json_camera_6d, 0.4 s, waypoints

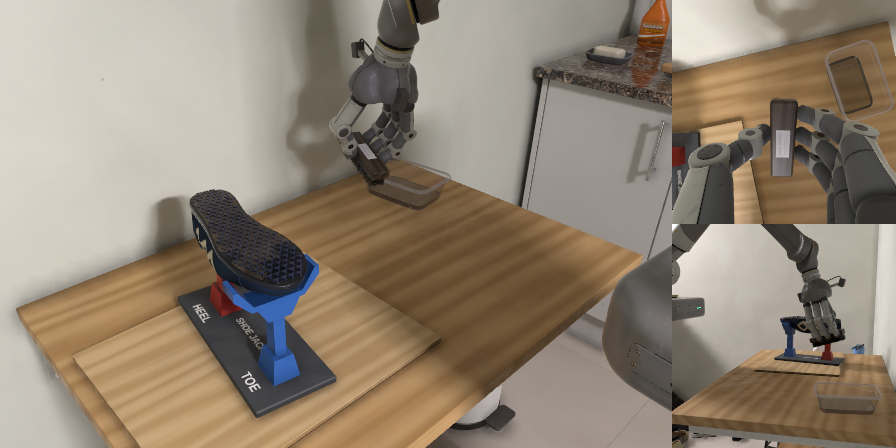R 51 -140 1057, -20 69 69, 89 -17 43, 28, tips 0 -28 175, 30 23 178, 0 24 177, -30 24 177. Base. Camera 588, -1 -87 -49
{"arm": {"position": [0.051, -0.140, 1.057], "rotation": [-0.416, -0.703, 0.577, 0.886, -0.172, 0.430], "gripper": 0.028, "thumb": [0.000, -0.028, 0.175], "index": [0.030, 0.023, 0.178], "middle": [0.000, 0.024, 0.177], "ring": [-0.030, 0.024, 0.177]}, "base": [0.000, 0.000, 0.000]}

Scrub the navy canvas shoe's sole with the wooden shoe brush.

{"arm": {"position": [0.098, -0.165, 1.146], "rotation": [-0.553, -0.721, 0.419, 0.781, -0.272, 0.563], "gripper": 0.013, "thumb": [0.000, -0.005, 0.167], "index": [0.030, 0.010, 0.173], "middle": [0.000, 0.009, 0.173], "ring": [-0.030, 0.012, 0.173]}, "base": [0.000, 0.000, 0.000]}
